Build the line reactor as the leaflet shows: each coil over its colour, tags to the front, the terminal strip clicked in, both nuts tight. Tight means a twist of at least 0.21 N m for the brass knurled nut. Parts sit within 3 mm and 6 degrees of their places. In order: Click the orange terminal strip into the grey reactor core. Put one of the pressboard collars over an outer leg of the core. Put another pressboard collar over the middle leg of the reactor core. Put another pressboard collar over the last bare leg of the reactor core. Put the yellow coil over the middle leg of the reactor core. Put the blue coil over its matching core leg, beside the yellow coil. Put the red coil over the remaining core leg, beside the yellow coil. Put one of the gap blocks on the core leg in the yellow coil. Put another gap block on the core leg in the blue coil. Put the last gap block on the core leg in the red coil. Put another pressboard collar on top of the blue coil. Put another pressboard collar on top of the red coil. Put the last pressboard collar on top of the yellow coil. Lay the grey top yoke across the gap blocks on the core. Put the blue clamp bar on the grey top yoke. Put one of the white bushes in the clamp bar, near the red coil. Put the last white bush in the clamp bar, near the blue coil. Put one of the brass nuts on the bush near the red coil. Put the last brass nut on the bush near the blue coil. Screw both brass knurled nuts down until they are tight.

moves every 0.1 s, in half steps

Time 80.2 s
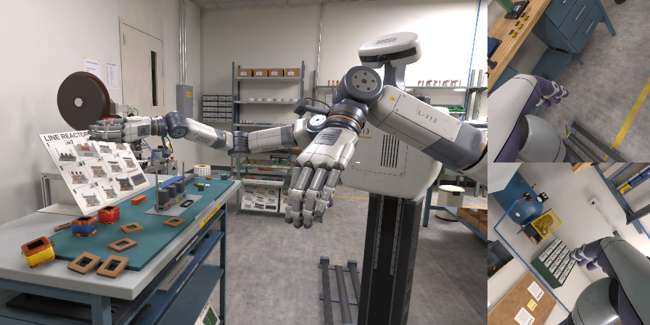C510 R392518486401497511489517402096t515488623i521606624m504606625r487607622l472604602e495535563 L529539374500600500567500574096t515512623i521394624m504394625r487393622l472396602e620526377

R508548499433532406500e481466470
R507552517452532412500e484462475
R501556541474528421500e488458484
R498554562490522430500e492454493
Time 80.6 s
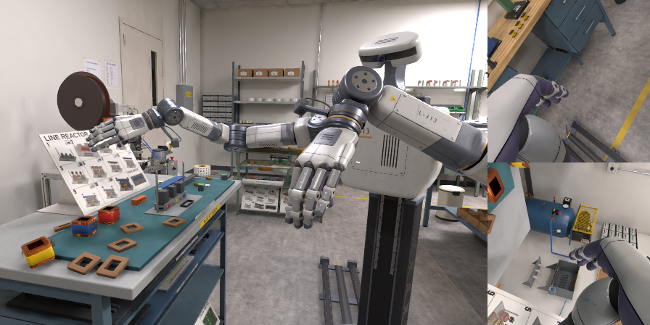C510 R394531489421557521471495404096t515488623i521606624m504606625r487607622l472604602e491528558 L530539374500600500567500574096t515512623i521394624m504394625r487393622l472396602e620526377

R501546575498514439500e496460499
R506534578499508446500e497460503
R513524573497504449500e499464502
R518514567493502454500e499466504
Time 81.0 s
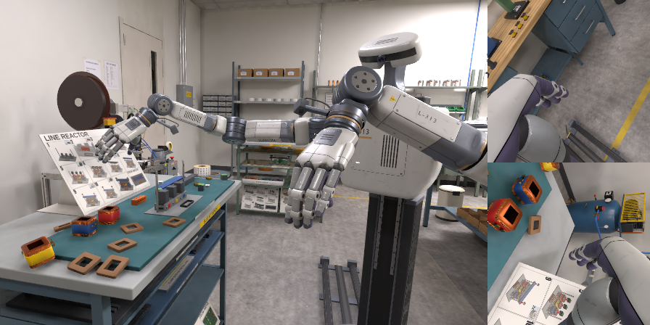C510 R395539503449582525465506407096t515488623i521606624m504606625r487607622l472604602e491520558 L529539374500600500567500574096t515512623i521394624m504394625r487393622l472396602e620526377

R524506558489500458500e502468504 Le500498500
R525498554488498463500e502472507 Le501500498
R526492547485498468500e500474506
R524488540486496474500e505480507
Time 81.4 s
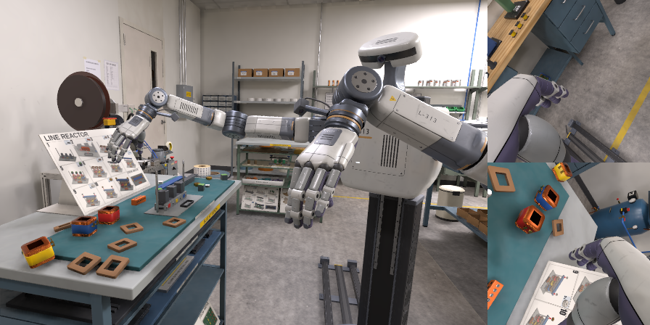C510 R401540513471594518467508406096t515488623i521606624m504606625r487607622l472604602e491514559 L529539374500600500567500574096t515512623i521394624m504394625r487393622l472396602e620526377

R521486534486496477500e505478504
R519486530487496481500e503484503
R516486525488498484500e502484501
R514488520489498488500
